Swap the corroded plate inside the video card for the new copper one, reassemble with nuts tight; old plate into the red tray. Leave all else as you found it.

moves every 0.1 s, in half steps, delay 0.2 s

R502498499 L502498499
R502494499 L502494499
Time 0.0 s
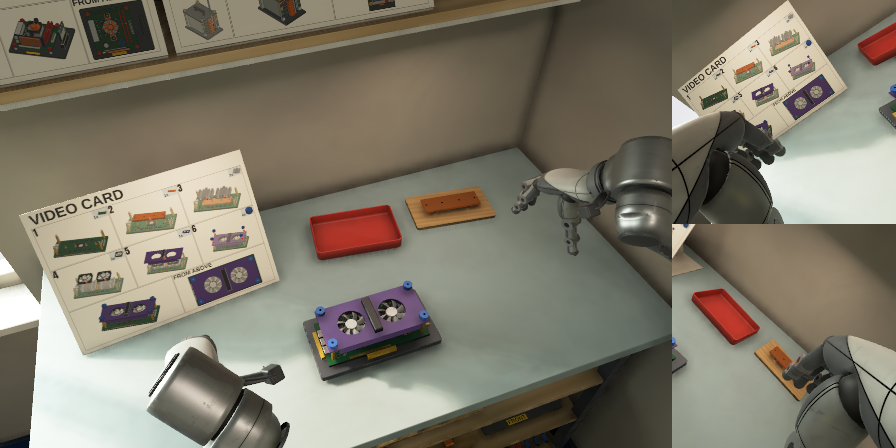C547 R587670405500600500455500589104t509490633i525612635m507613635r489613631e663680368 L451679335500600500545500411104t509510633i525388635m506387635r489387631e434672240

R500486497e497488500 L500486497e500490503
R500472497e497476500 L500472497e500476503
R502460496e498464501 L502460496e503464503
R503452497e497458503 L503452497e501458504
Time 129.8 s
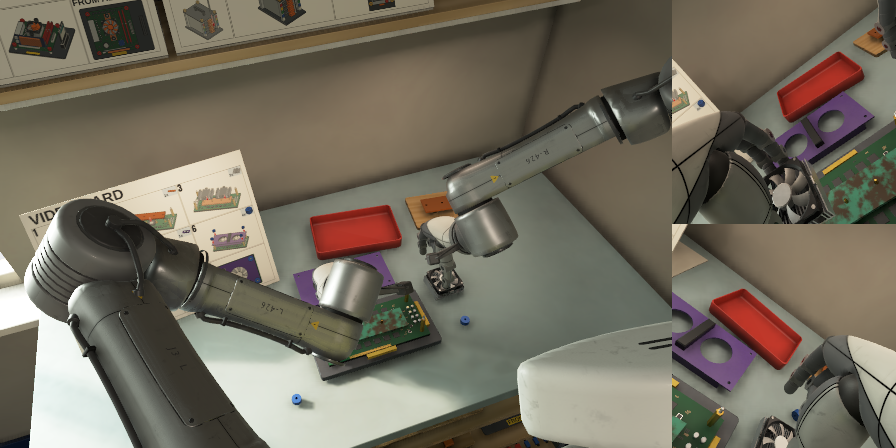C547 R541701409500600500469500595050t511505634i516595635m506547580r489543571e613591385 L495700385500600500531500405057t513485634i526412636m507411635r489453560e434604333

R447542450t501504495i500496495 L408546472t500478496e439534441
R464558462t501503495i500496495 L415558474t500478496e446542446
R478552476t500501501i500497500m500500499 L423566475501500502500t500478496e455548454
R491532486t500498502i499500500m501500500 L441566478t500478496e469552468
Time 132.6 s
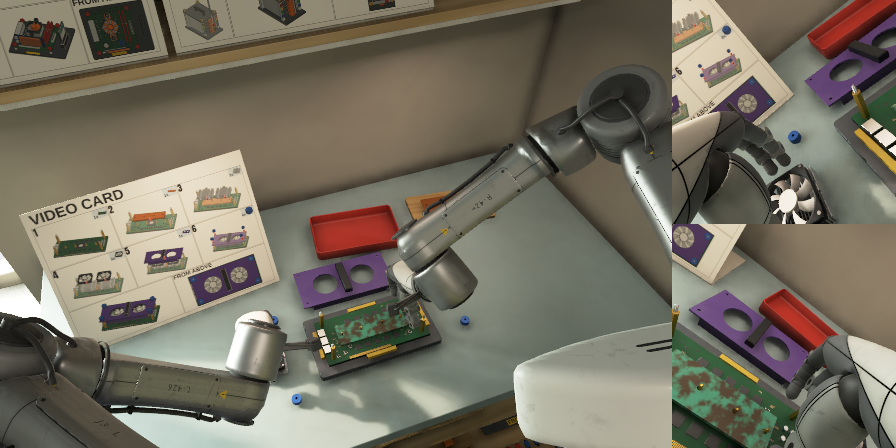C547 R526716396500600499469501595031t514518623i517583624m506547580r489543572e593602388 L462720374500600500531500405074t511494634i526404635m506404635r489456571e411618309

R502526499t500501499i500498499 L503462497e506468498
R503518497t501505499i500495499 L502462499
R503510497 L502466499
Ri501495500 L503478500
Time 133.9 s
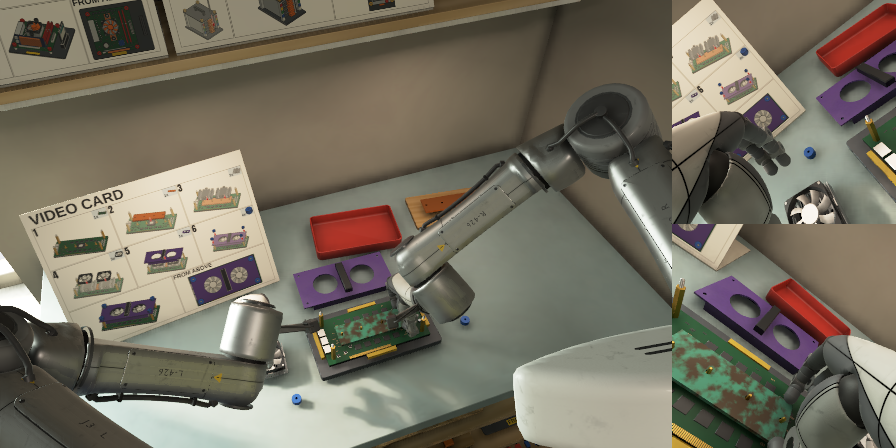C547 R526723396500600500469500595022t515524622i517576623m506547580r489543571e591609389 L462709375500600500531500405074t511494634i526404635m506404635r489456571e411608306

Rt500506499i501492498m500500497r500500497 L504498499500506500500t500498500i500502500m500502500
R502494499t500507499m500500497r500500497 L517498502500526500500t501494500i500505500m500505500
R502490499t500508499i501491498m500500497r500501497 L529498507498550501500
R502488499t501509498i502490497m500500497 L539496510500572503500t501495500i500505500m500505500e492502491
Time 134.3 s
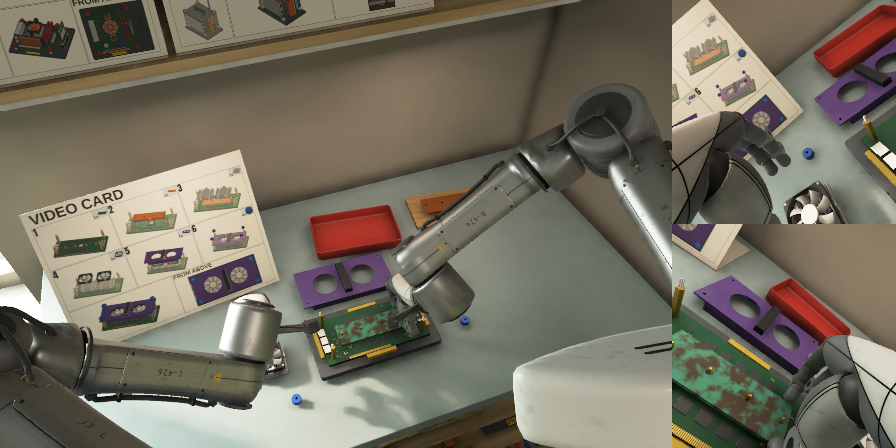C547 R526723396500600499469501595022t515523622i517576623m506547575r489543567e591609389 L463709375500600500527500404072t511493634i526405635m506405635r489456571e411608306

R503486497t501510498i502489497m500500497r500501498 L546492512501584502500t501495500i500505500m500505500e502496499
R503486497t501512497i502488496r500501498 L546490512501588502500i500505500m500505500
R503488500t501512497i502487496m500501498r500501498 L548488512501590502500t500495500i500502500m500502500
R503492500t501513497i502486495m501501498r500501498 L550488514503590500500t500500501i500501500m500501500
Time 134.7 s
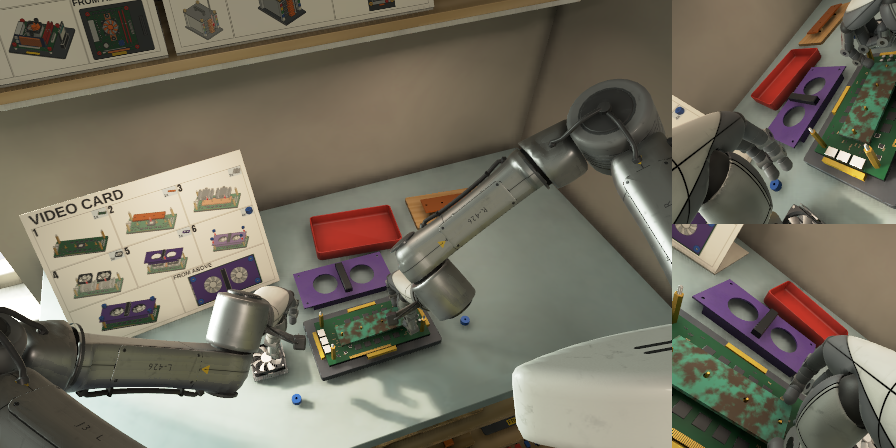C547 R526721395500600500469500595022t515524622i518576624m506547571r489545564e592607389 L471708377498600500472499404058t513486634i526412635m506412635r489456571e410607305

Rt501513497r500501498 L550488514503588500500t500498500i500502500m500502500
Rt501513497m500501498 L547488513501588502500t500501500i500501500m500501500e561466569
Rt501513497 L546490512500588500500t500499500e568480574
Rt501513497 L546494509500590500500e562502571
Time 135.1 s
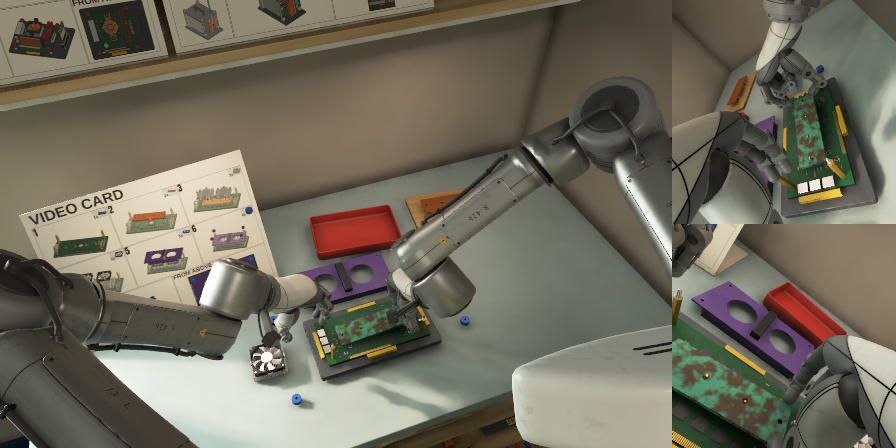C547 R526720396500600499469501595022t515524623i518576624m507548569r489546561e592606389 L481706381498600504418500443053t513484634i526415636m506415635r489456571e418599313

L548492512502590499500e553528565
L547496513503590500500e545552562
L546502512501588502500e550560562
L544506510500588500500t500501500
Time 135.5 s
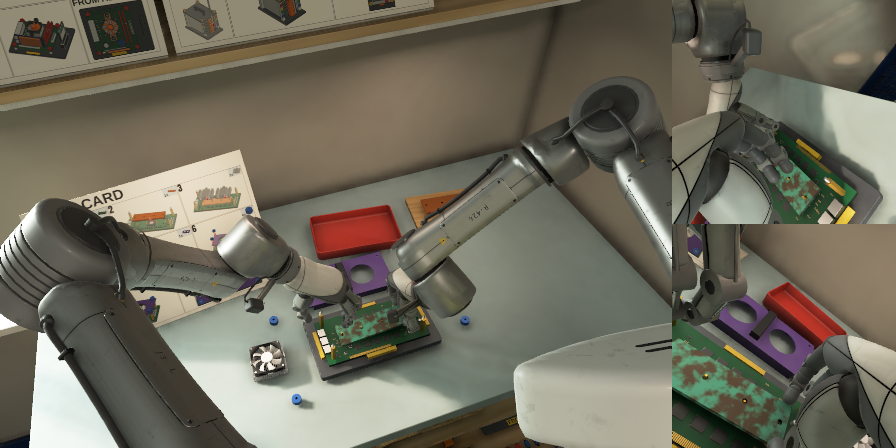C547 R526720396500600499469501595023t515524623i518575624m507549568r489546561e592606389 L491705384501600507400500507053t513484634i526415636m506415635r489456571e430598327

L547508513500590500500
R503496497 L547512513502588499500
L547516513502586499500
L539518510500572500500
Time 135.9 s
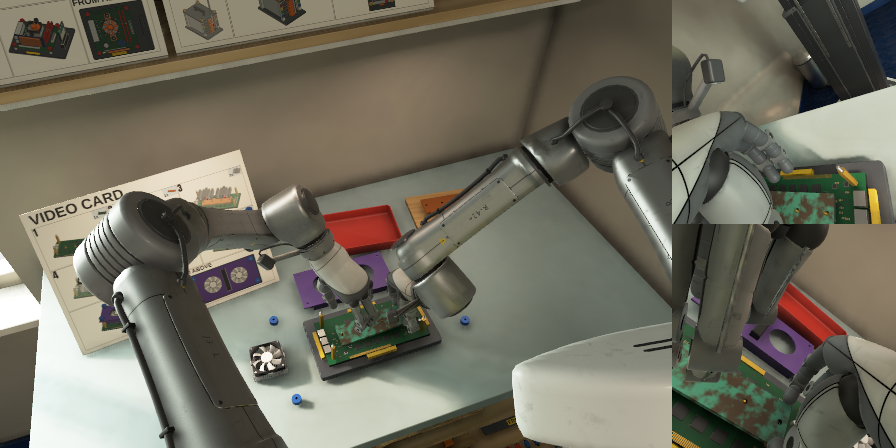C547 R526720396500600499469501595023t515524623i518575624m507549568r489546561e592606389 L501707387506600506427500568053t513484634i526415636m506415635r489456571e444608341

L533518506500556500500
L520510502501530502500
L506502498501510502500
hold
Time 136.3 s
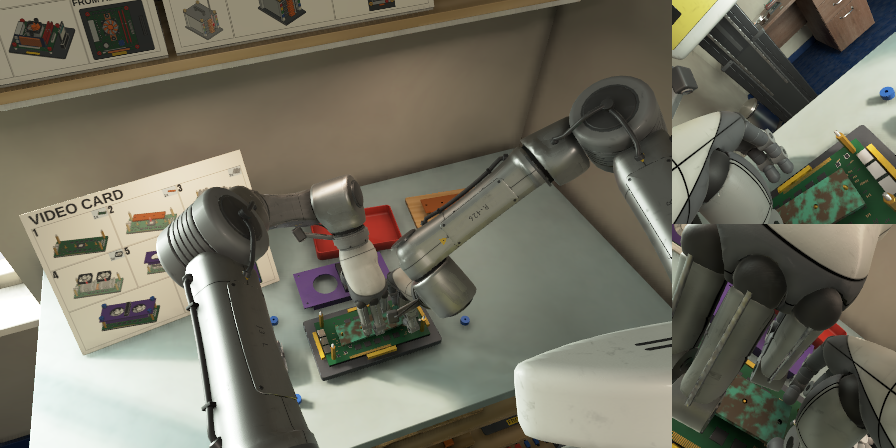C547 R526720396500600499469501595023t515524623i518575624m507549568r489546561e592606389 L509711389510599503468501595053t513484634i526415636m506415635r489456571e461616350

hold
hold
hold
L503510497
L504522499
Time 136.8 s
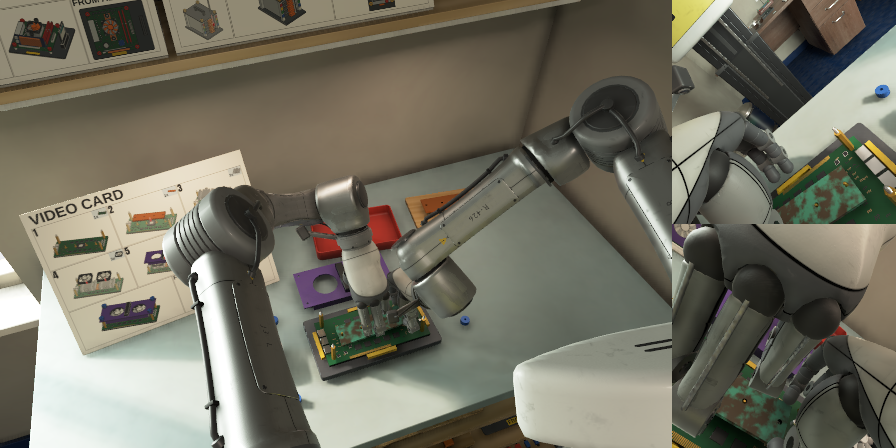C547 R526720396500600499469501595023t515524623i518575624m507549568r489546561e592606389 L508711389509600503469500595053t513484634i526415636m506415635r489456571e463617351

L504528499
L504528499
L504526499500498500500
L503524497t500498500i500502500m500502500
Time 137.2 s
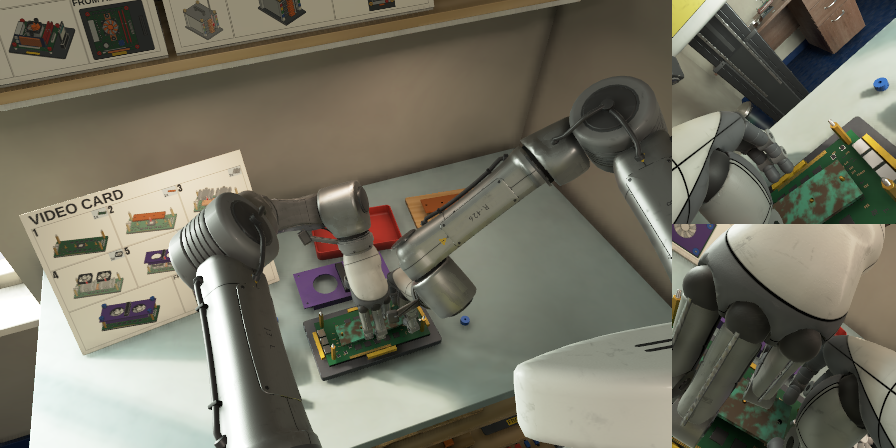C547 R526720396500600499469501595023t515524623i518575624m507549568r489546561e592606389 L509715389509600503469500595053t513484634i526415636m506415635r489456571e464620352

L502516499t501495500i500505500m500505500
L502510499i500505500m500505500
Lt501495500i500505500m500505500
Lt501496500i500505500m500505500
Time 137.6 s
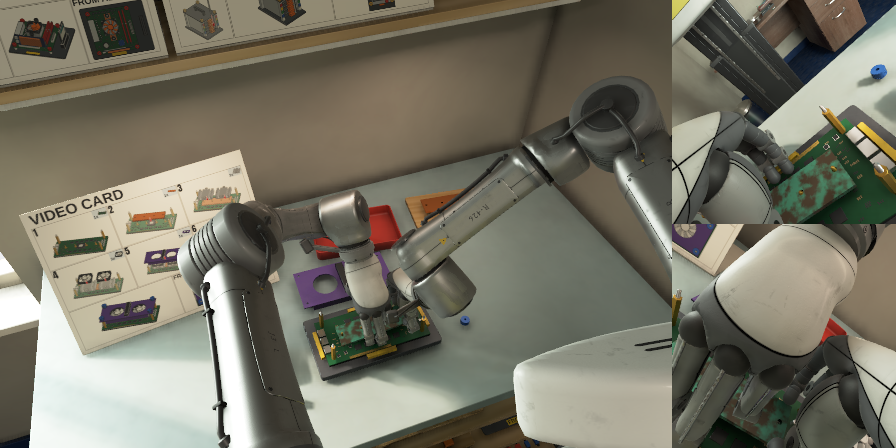C547 R526720396500600499469501595023t515524623i518575624m507549568r489546561e592606389 L510720390510600502469501595049t513482634i526417636m506417635r489456571e465625352

Lt501496500i500505500m500505500
Lt500495499i499503499m500502499
Lt501484496i499507498m500507497r500500498
Lt502474493i498512497m500512496r500500497
Lt502472492i499514497m500513495r500500497
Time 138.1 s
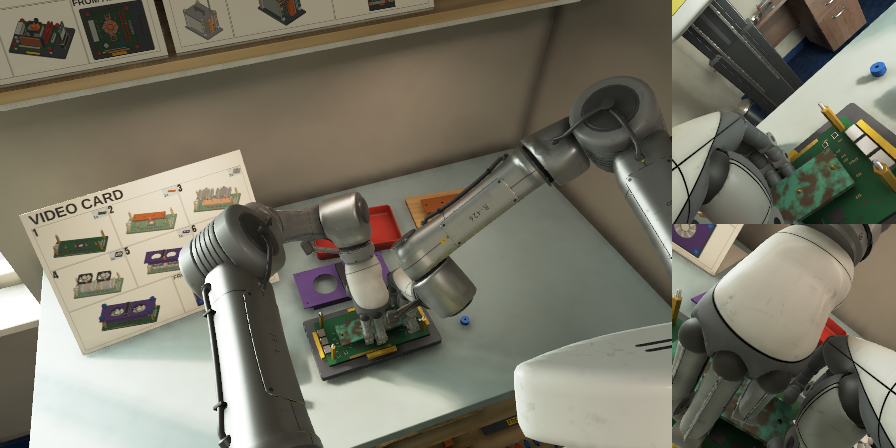C547 R526720396500600499469501595022t515524623i518575624m507549568r489546561e592606389 L510721390509600503468501595041t514479634i526422635m506421636r489456571e465625352

Lt502472492i499515496m500515495r500500497
Lt502472492r500500497
Lt502472493i498515497r500500497
Lt502472492m499514496r500500497
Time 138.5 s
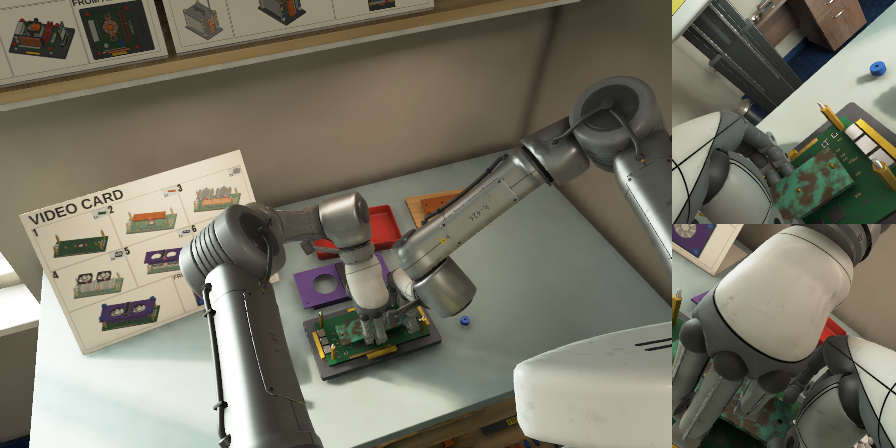C547 R526720396500600499469501595023t515524623i518575624m507549568r489546561e592606389 L510721390509600503468501595038t514477634i526422635m507422635r489456567e465625352

Lt502472492r500499497
L497496497t502472492r500499497
Lt502472492
Lt502472492r500499498
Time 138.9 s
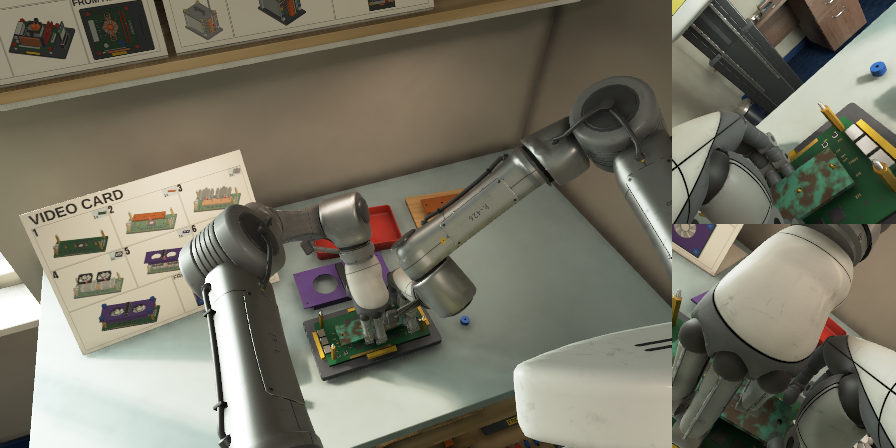C547 R526720396500600499469501595023t515524623i518575624m507549568r489546561e592606389 L510721390509600503468501595038t514477634i526423635m507422635r489456563e465625352

Lt502471492
Lt502472492r499499499
Lt502472492
Rt501507498i500493498 Lt502472492r500499500
Rt500499500i500499500 Lt502472492
Ri500501500 Lt502472492
Rt500499500 Lt502471492
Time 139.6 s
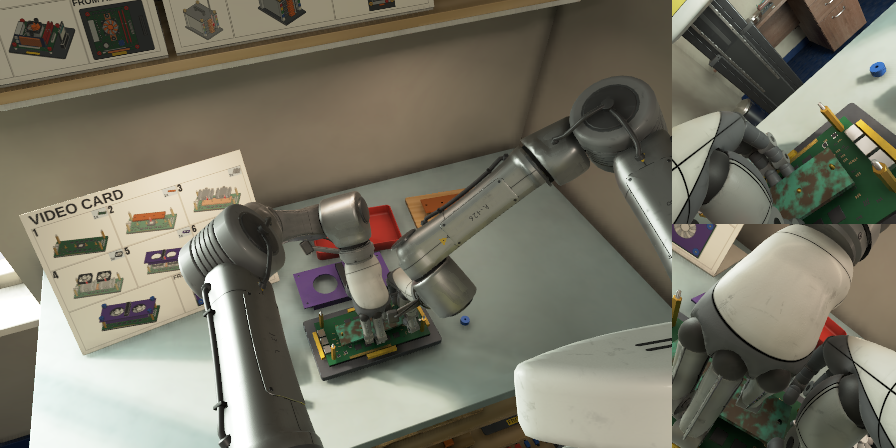C547 R526720396500600499469501595023t515524623i517576624m507549568r489546561e592606389 L510721390510600503468501595038t514477634i526423635m507423635r489454560e465625352

Rt500498500i500502500 Lt502472492
Rt499496500i499506500m500499505r500498504 L499496496t502472492
Rt499493503i499508501m500498508r500499506 Lt502472492
Rt499495502m500498508r500499506 Lt502471492
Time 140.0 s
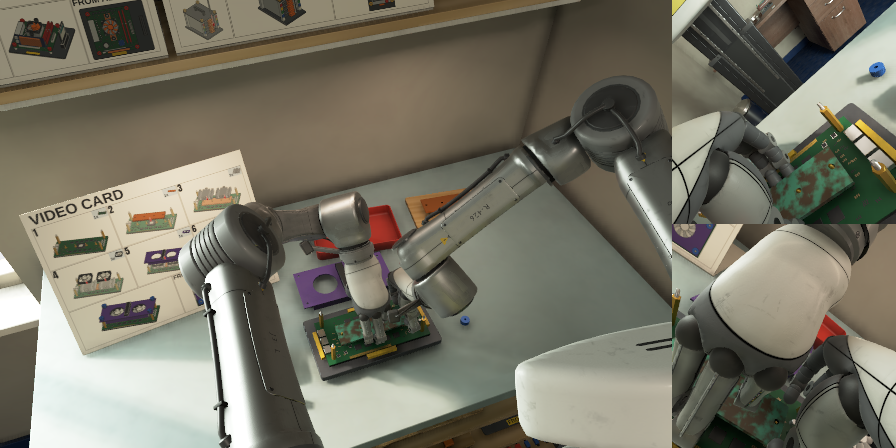C547 R527720396500600499469501595025t515522623i517577624m507549568r489546561e592606389 L510721390509600503469501595038t514477634i526423635m507423635r489453560e465625352

Rm500500506r500499506 Lt502471492
Rm500500504 Lt502472492
R500488497m500500503r500499503 Lt502472492
R500470497 Lt502472492
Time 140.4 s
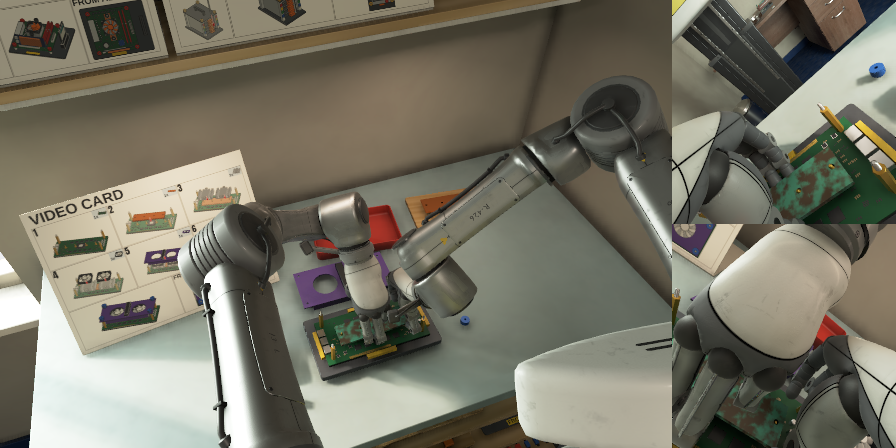C547 R527720396500600499469501595033t514517625i516584625m507547577r489544569e592606389 L509721390509600503468501595038t514477634i526423635m507422635r489453560e465625352

R500458497m500500501 Lt502472492
R500456497 Lt502472492
R504452499 L500492497t502472492
R515448503 L500482497t502472492
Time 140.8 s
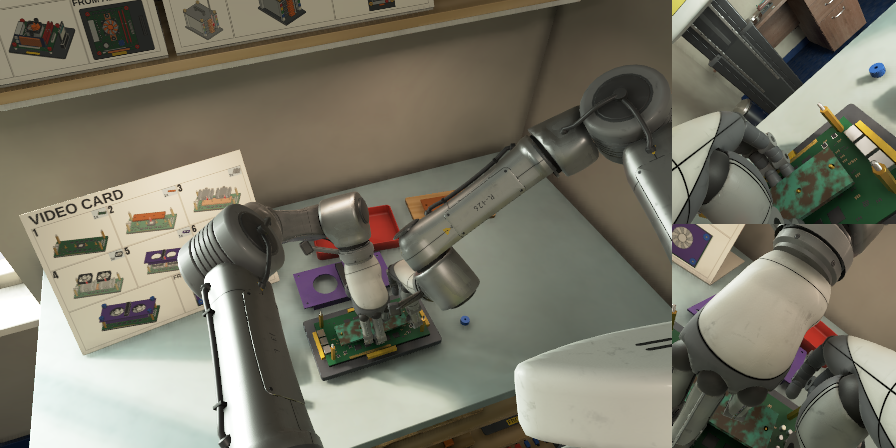C547 R527713396500600500469500595033t514517625i516584625m507547580r489543571e594602388 L509721389509600503468501595038t514477634i526423635m507423635r489453560e465625352

R525452505e532460489 L500474497t502472492
R535460508 L500474497t501472492
R530474509 L500478497t501472492
R515490503 Lt501472492
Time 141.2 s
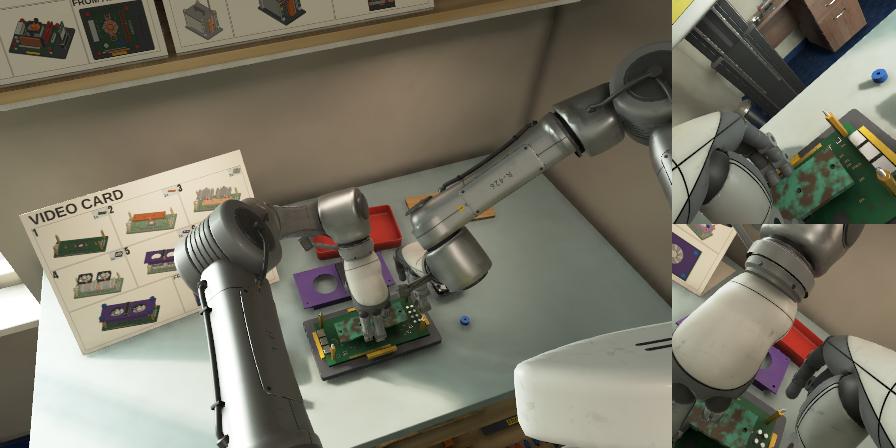C547 R531703397500600500469500595033t514517625i516584625m507547580r489543571e599593386 L509718389509600503468500595038t514477634i526423635m507423635r489453560e464623352

Lt501472492
Lt501472492
Lt501472492
Lt501472492
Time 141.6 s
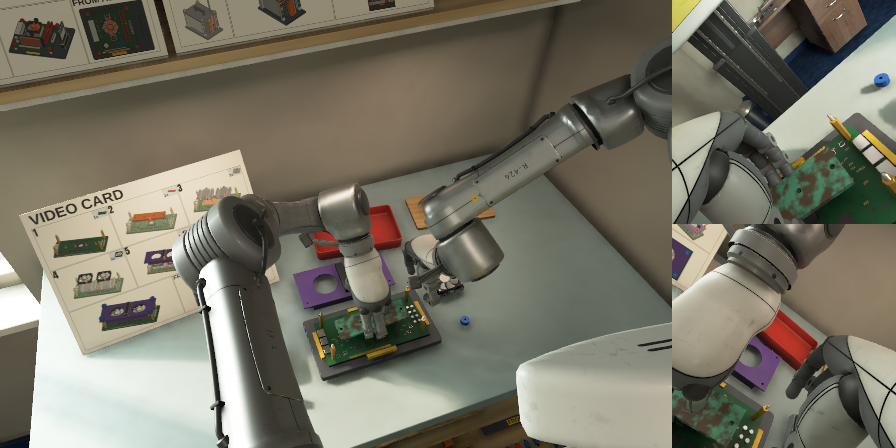C547 R534701398500600499469501595033t514517625i516584625m507547580r489543571e604590385 L509716390509600503468501595038t514477634i526423635m507423635r489453560e464621352

Lt501472492
R499496496 Lt501472492
Lt501472492
Lt501472492
L500496497t501472492
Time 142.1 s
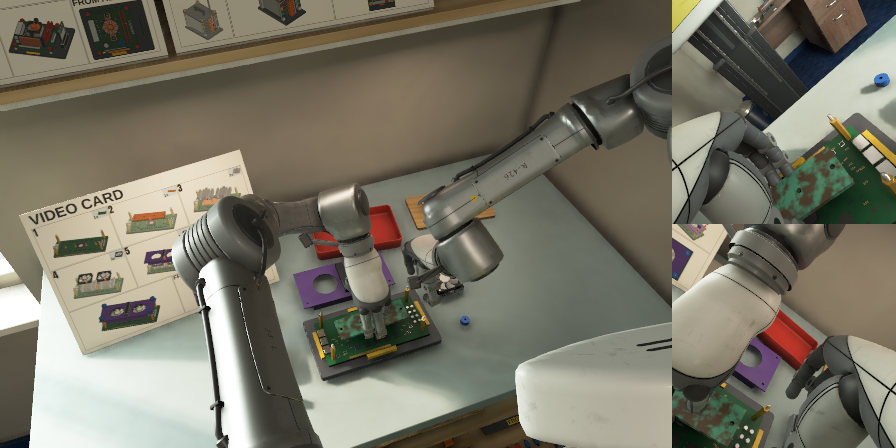C547 R534701398500600499469501595033t514517625i516584625m507547580r489543571e604590385 L509716390509600503468501595038t514477634i526423635m507423635r489453560e464621352

Lt501472492
Lt501472492
Rt499498502i500504504m500500505 Lt501472492
Rt498491507i502513509m499505524 Lt501472492
Rt496481509i504522509m498523544 Lt501472492
Rt496478506i506521505m500557547 Lt501472492
Ri506510502m501558529 Lt501472492
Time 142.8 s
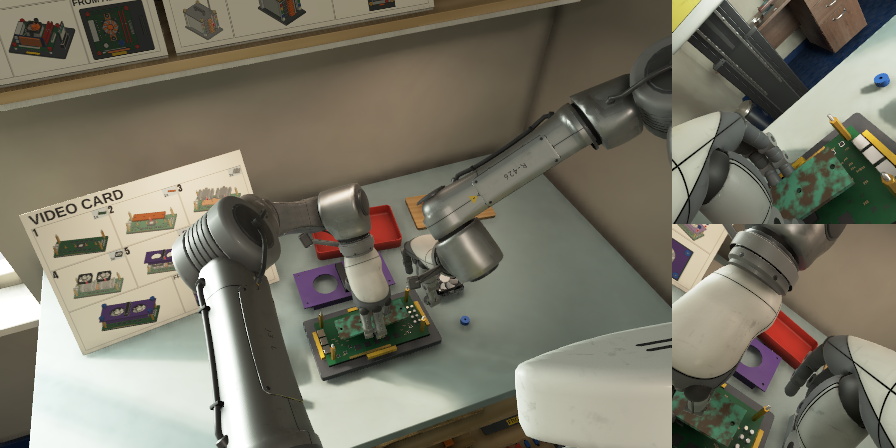C547 R534701398500600499469501595045t512511630i517595633m506548597r489543571e604590385 L509716390509600503468501595038t514477634i526423635m507423635r489453560e464621352

Ri505505500m502537508 Lt501472492
Rt500497499m501516500 Lt501472492
Lt501472492i499514497
R501500502t500502500i501500500m500497500 L500494497500496500500t501472492m499514495
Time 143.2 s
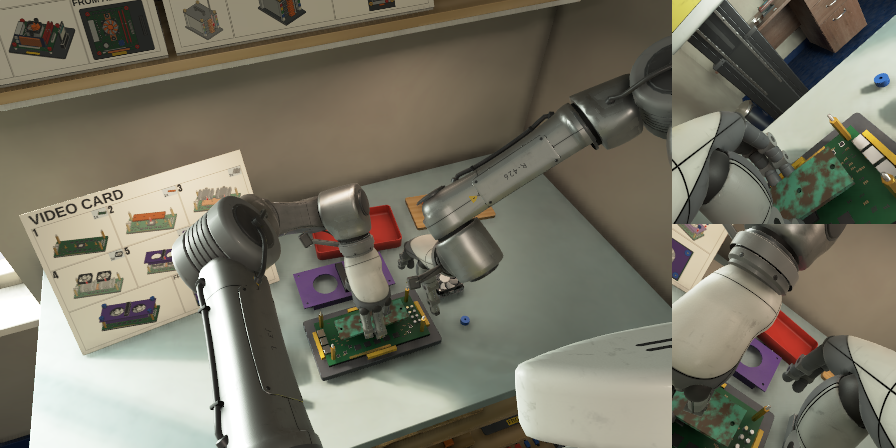C547 R534701398500600499469501595102t509492634i524611635m506608635r489543571e604590385 L509716390509600503468501595038t514477634i526423635m507423635r489453560e464621352

R508502519t501506501i501496500m500491500 L503480503501476502500t501472492
R517506540500502500500t501509501i500493500m500488500 L505468509501452502500t501472492
R525510559500504500500t502510500i500492499m500489500 L508464517500434500500t501472492
R529512574t502510500m500489500 L507466525500422500500t501472492
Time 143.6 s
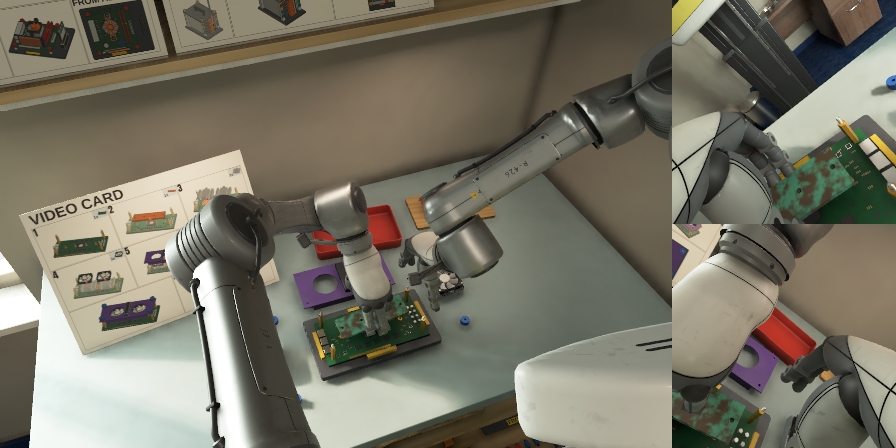C547 R535701401500600499469501595094t510495634i526607637m507605635r489543571e605590385 L510714391508600504457500590038t514477634i526423636m506423635r489453560e462620351

R531510580503502500500t502509500i500495499m500490500 L504472533499416498500t501472492
R533512579501504502500t502509500i500493500m500495500e517516505 L503482539499416498500t501472492
R533512579501504502500t501509500i500490500m500495500e512518506 L501490546499416498500t501472492
R531510580503504500500t501503500i500495500m500496500 L500494551500416500500t501472492
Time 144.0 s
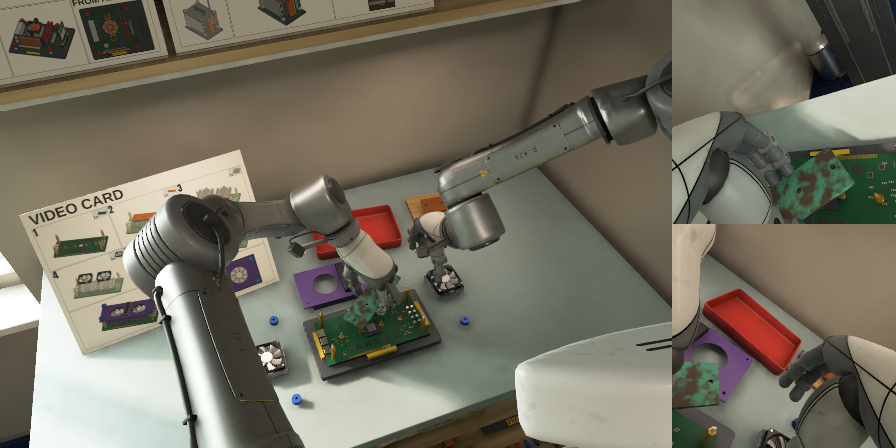C547 R541704418500600499472501596071t512507634i525599635m507591635r489543571e611593386 L511708397504600507414500551038t514477634i526423636m506423635r489453560e452615347

R532512577502504499500t501503500i500495500 L497502557500416500500t501472492
R532512577500504500500t499500500i500499500m500499500 L496506562502416499500t501472492
R530510579501504502500t500506499i500496500m500497499r500500499 L496508568502416499500t500472492
R532512577t500501500m501500500r500500501 L494510572502416499500t500472492
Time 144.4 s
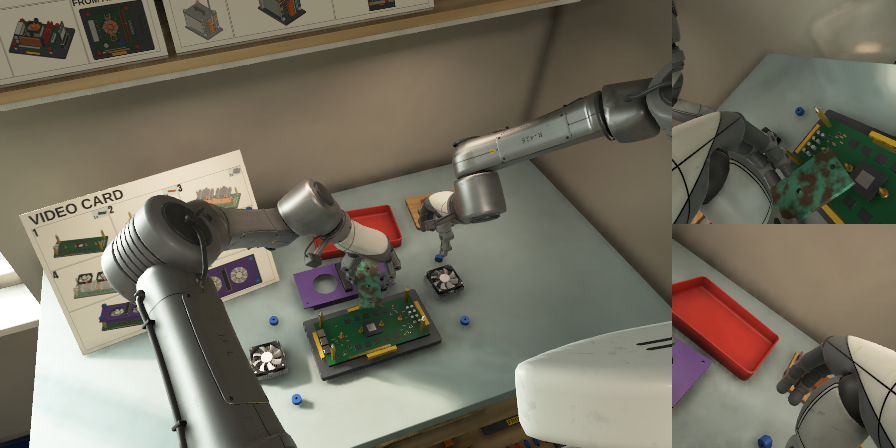C547 R548708436501600499475501597059t513514634i525590635m507587635r489543571e614597387 L511709409499600506401500490038t514477634i526423636m506423635r489453560e448613344

R533512579501504502500t500504500m500498500r499500500 L492512579502416499500t500472492
R532512577t500498500m500501500r500500501 L490512583502416499500t500472492
R530512579503504500500t500499500 L488512590503416500500t500472492
R529510574 L487512588501420502500t500472492
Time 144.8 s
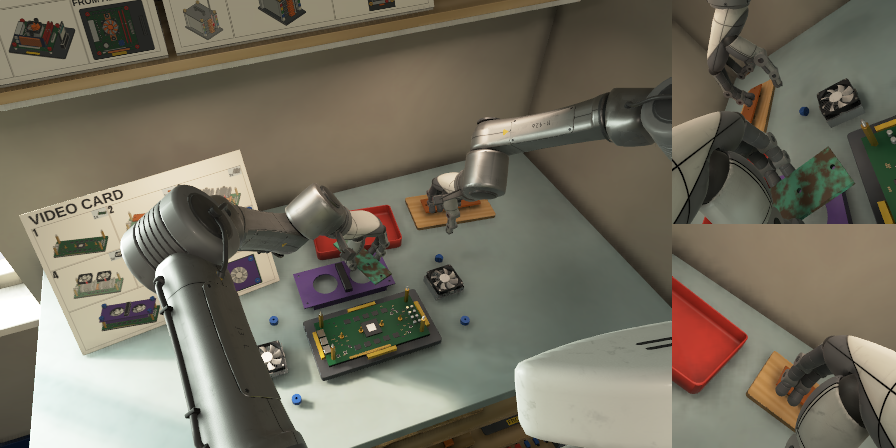C547 R555711454501600499477502597053t513517634i525587635m507585635r489543571e616605389 L509712426497600503426500432038t514477634i526423636m506423635r489453560e453612346

R522508552 L490502567503442500500t500472492
R514504530501502502500 L498492542506466501500t500472492
R507500518 L496492529505476503500t500472492m500514495e556504509
R505500516503502500500 L490496526503478503500t500472492e556510512
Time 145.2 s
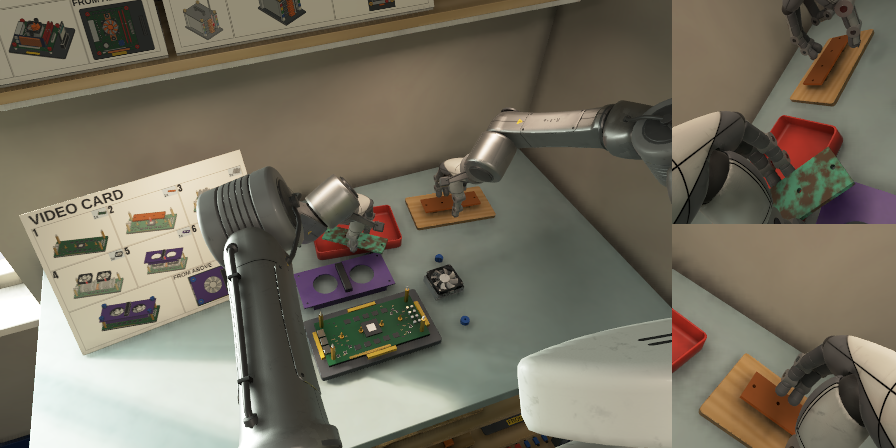C547 R561714469501600499479501598055t513515634i525587635m507586635r489543572e618616390 L507715443497600500468499405038t514477634i526423636m506423635r489453560e472610353

R507500518 L489504522500478503500t500472492e552518510
R508502519 L493504523501476504500t500472492e554524510
R509504524 L494498531503474503500t500472492e552532510
R511502530501502502500 L493496539503470503500t500472492e533554509
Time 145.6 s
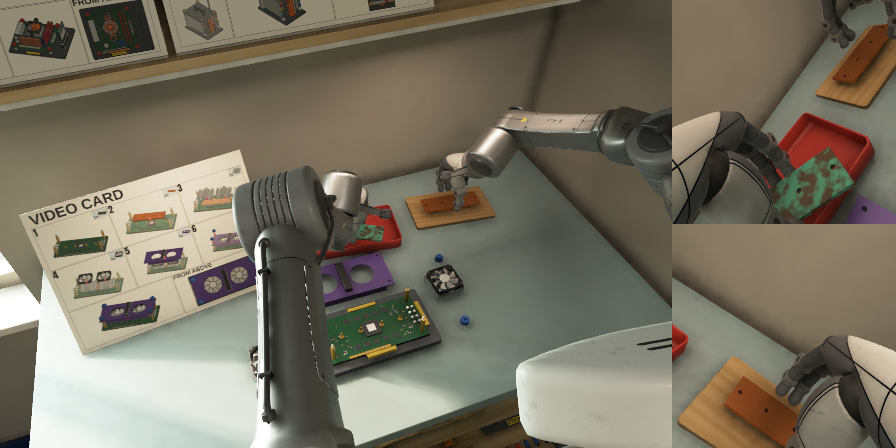C547 R562714474500600500480501598055t513515634i525587635m507586635r489543572e618620391 L505715449497600500484500401038t514477634i526423636m507423635r489453560e482611355

R511502527e490530503 L493498536501472502500t500472492e513568507
R506500513e487530503 L493498516501482502500t500472492e507548505
R498498501502500499500 Lt500472492
Lt500472492
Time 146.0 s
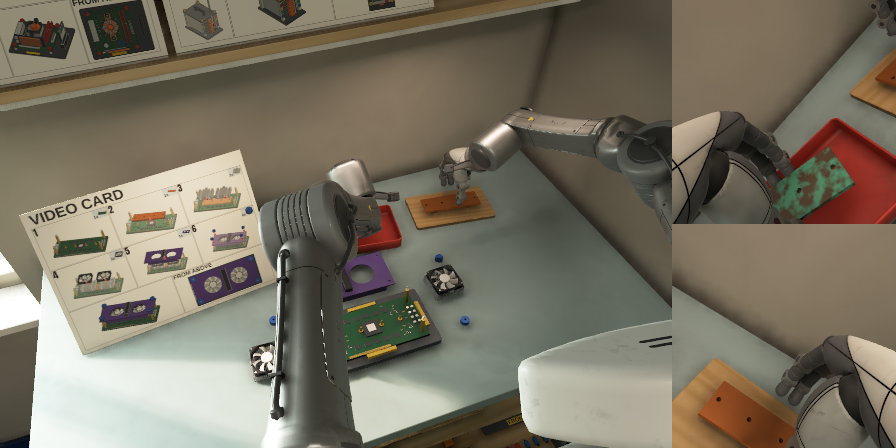C547 R565715480500600499481501598055t513515634i525587635m507586635r489543572e616626391 L504715458497600499504499400038t514477634i526423636m507422635r489453560e489619356

Lt500472492
Lt500472492
Lt500472492
R498496494 L498498491t500472492
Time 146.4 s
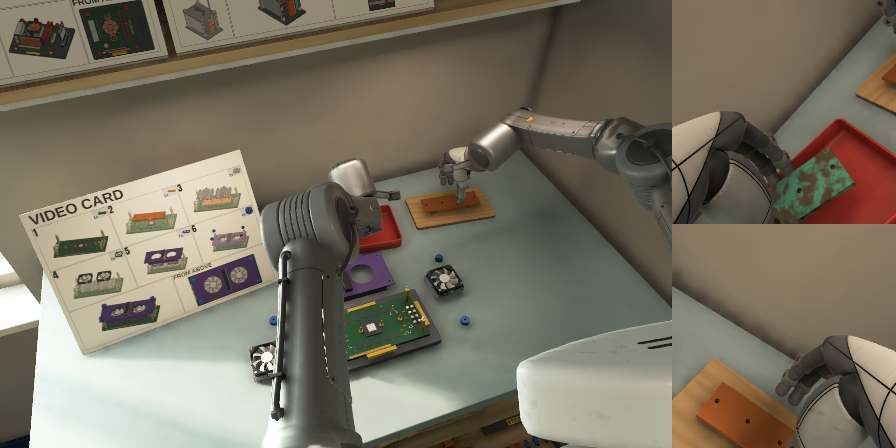C547 R565715480500600500481500598055t513515634i525587635m507586635r489543572e616627391 L504715458496600500505500400038t514477634i526423636m507423635r489453560e489620356

Lt500472492
R498494494 L500494490t500472492
Lt500472492
Lt500472492
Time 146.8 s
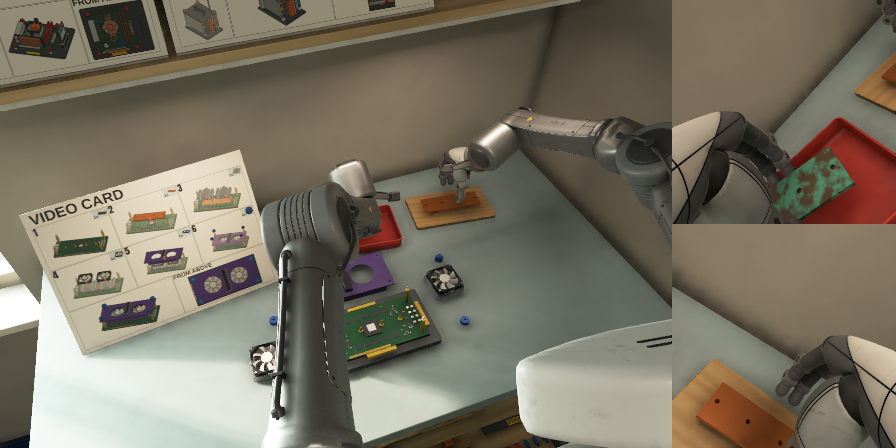C547 R565715480500600500481500598055t513515634i525587635m507586635r489543572e616627391 L504715458496600500505500400038t514477634i526423636m507422635r489453560e489620356

R499498496 L499498493t500473492
R499508496 L499508493t500475493i498513497m499513495
R499518496 L499518493t500476494i498512497m499512496e486540501
R497522497 L501526494t500477494e479548499
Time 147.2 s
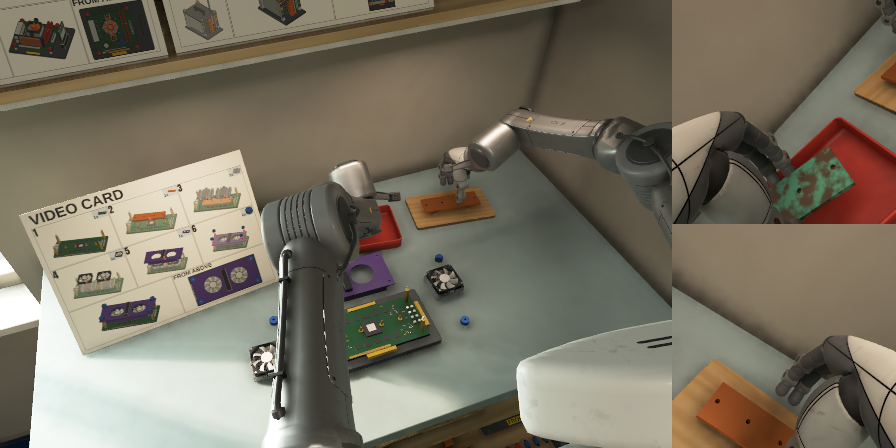C547 R565715480500600500481500598055t513515634i525587635m507586635r489543572e616627391 L504716458496600500505500400038t514477634i526423636m507423635r489453560e489619356

R497520497 L499528493t500477494i499511497m500511496
R499518496 L501528492t500478494e489552499
R501516494t500501500i500499500m500499500 L502526493503500500500t499481496i499509498m500509497e486556499
R498514494t501504500i500496500m500496500 L498518491503500500500t500492499i499504500m500504499e486542496
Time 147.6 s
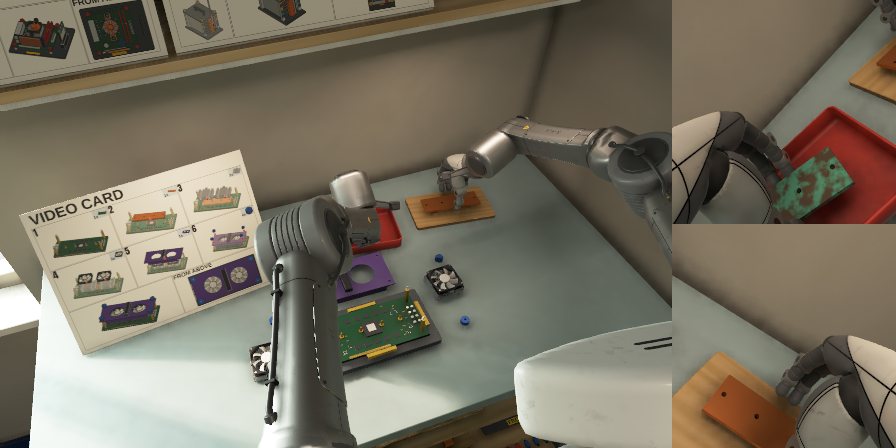C547 R564721481500600500481501598055t513515634i525587635m507586635r489543572e615631391 L504722458496600500505500400038t514477634i526423635m507423635r489453560e487626356

R498508494t501505500i500495500m500495500 L499506493t500500501i499500500m499500500e493530498
R499500496i500495500m500496500 L498498494t500500499i500499500m499499500
Rt501504500i500495500m500496500 Lt500500499i500499500
Ri500495500m500496500 Li500498500m500498500r500501501
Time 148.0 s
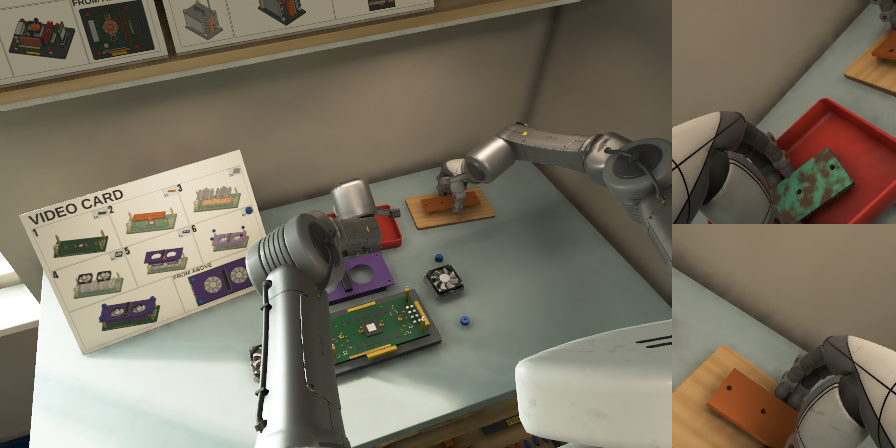C547 R564724480500600500481500598047t513519634i525583635m507582635r489543572e614634391 L504726458496600501505501400041t514480635i526422636m506422636r489453560e484633356

Rt501504500i500495500m500496500 Lt499504500i500495500m501495500r500502505
Rt500498500i500499500m500499500 Li500495500m501495500r500501506
Rt500506499i500498499m500498499r500500499 Lr500501506
Rt501515497i500494498m500494498r500500497 Lr500501505
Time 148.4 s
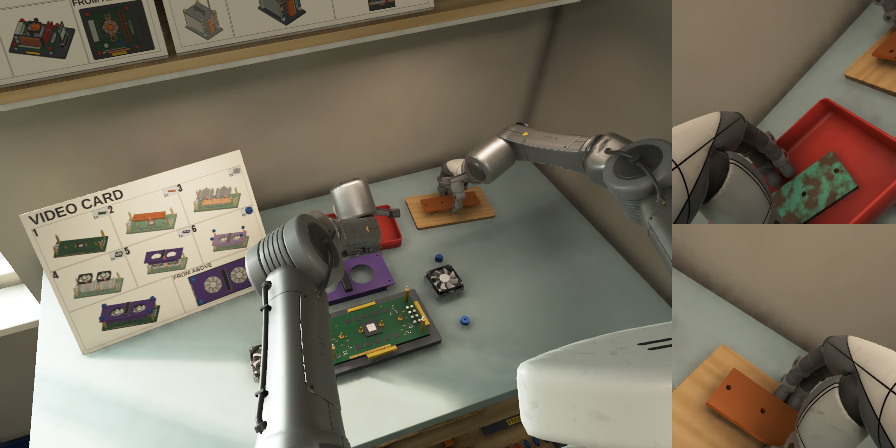C547 R564724481500600500481500598042t514521634i525578636m507579635r489543572e614634391 L504726458496600501505501400046t514480634i526419635m507418635r489455564e483633356

Rt502523495i499490498m500491497 Lr500501504
Rt501521496r500500497 L499496493r500501503
R499496496t501521495i499490498m499490497r500500497
Rt501521495r500500497
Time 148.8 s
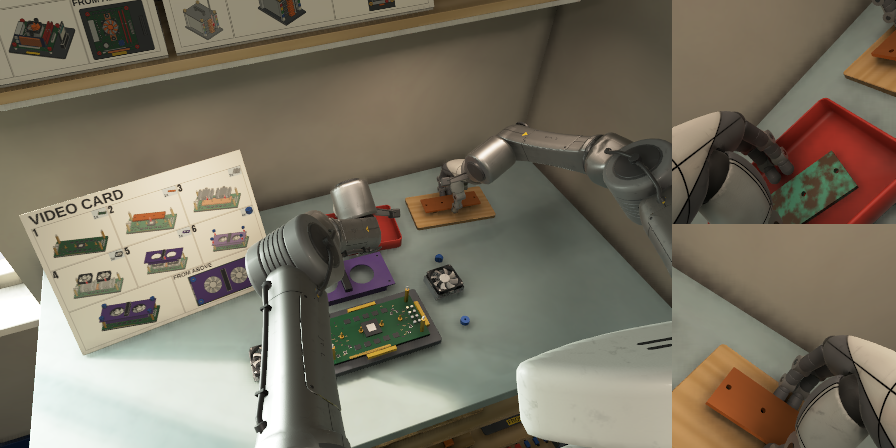C547 R564724480500600500481500598039t514523634i526578635m507578635r489543569e614634391 L504726458496600501505501400049t513482634i526417635m507416635r489456570e483633356

Rt501520495r500500497
R499492496t501521495r500501497 L499492493
R499482496t501521495r500501497 L499476493e490498498
R495470491t501521495r500501497 L499462493e480494498
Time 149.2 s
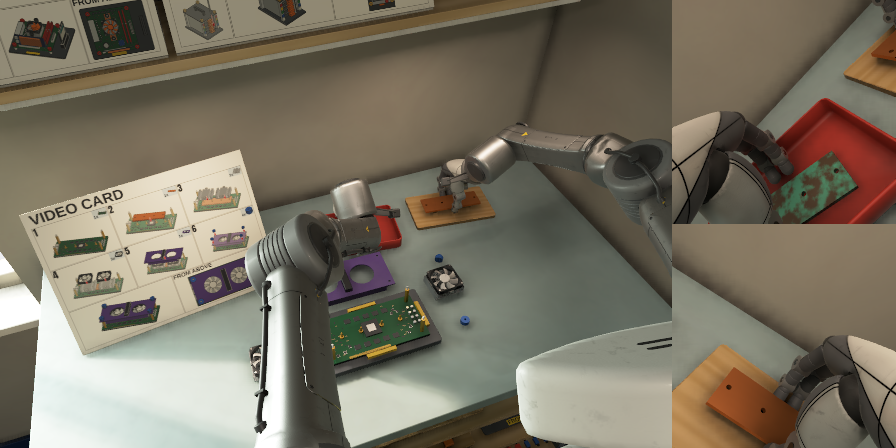C547 R564724480500600500481500598039t514523634i526578635m506578635r489543565e614634391 L504726458496600501505501400050t513482634i526417635m507416635r489457571e483633356

R487460477t501521495 L497456493e480492498
R476454458500498500500t501521495r500501498 L494456487t500503500i500497500m500497500e477486498
R465450438t501521495 L488458476t499506500i500493500m500494500e466472496
R455454423499498498500t501521495r499502499 L479466455500498500500t499509500i500491500m500491500e449462488
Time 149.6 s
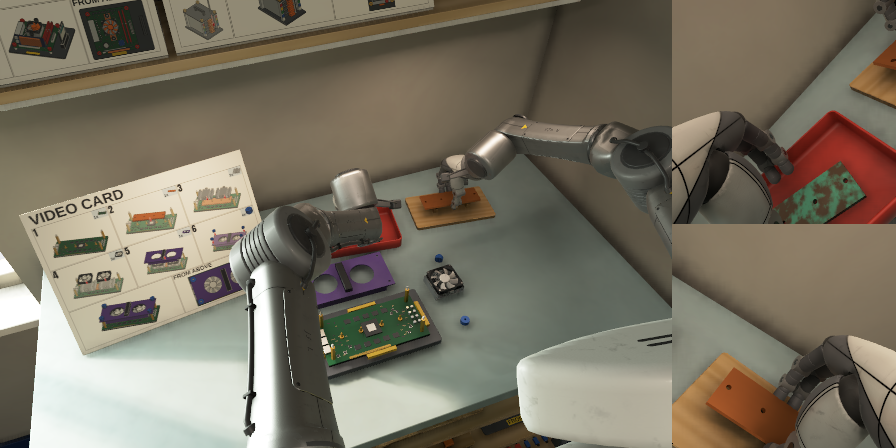C547 R563718478500600500480500598039t514523634i526578635m506578635r489545562e615628391 L504719458496600501505501400050t513482634i526416635m507416635r489457571e479630355

R449456415499496498500t501521495 L464478427499494498500t499509500i500491500m500491500e427454480
R447458412t501521495 L451486408497492497500
R445464410499496498500t501521495 L447494399497492497500
R447470412t501521495 L449500399497494497500
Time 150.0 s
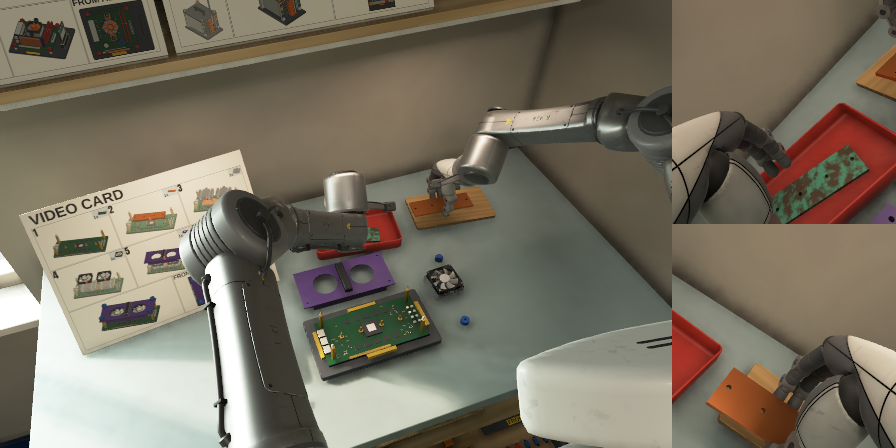C547 R553709462500600501478499598039t514523634i526578635m506578635r489547560e614611390 L499712446496600501508502400070t512492634i526406636m507406635r489457571e466619352

R448474411499496498500t501521495 L451504401497494497500e423486459
R448476411t501521495 L449506402496492498500
R448478411497496500500t501521495 L448508401496492498500
R447482409t501521495 L451508401496494498500
